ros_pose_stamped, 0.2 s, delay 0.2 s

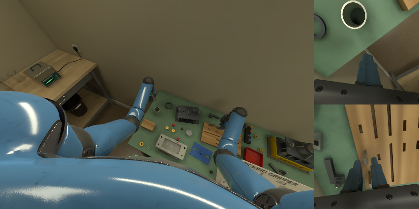R 533 -378 77, 0 0 -100, -99 12 0, 21. L 592 216 119, 1 0 -100, -50 86 0, 0. Base. Camera 97 18 902, 51 14 -85, 27 -96 0
right_pose: {position: {x: 0.5326, y: -0.3781, z: 0.0775}, orientation: {x: 0.663, y: -0.748, z: 0.001, w: 0.001}}
right_gripper: {position: 0.0212}
left_pose: {position: {x: 0.5918, y: 0.2161, z: 0.1186}, orientation: {x: -0.261, y: 0.965, z: 0.000, w: 0.003}}
left_gripper: {position: 0.0000}
base: {forward: 0.0000, left: 0.0000, turn_left: 0.000}

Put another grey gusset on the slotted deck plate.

right_pose: {position: {x: 0.5327, y: -0.3785, z: 0.0598}, orientation: {x: 0.661, y: -0.751, z: 0.000, w: 0.003}}
base: {forward: 0.0000, left: 0.0002, turn_left: 0.000}
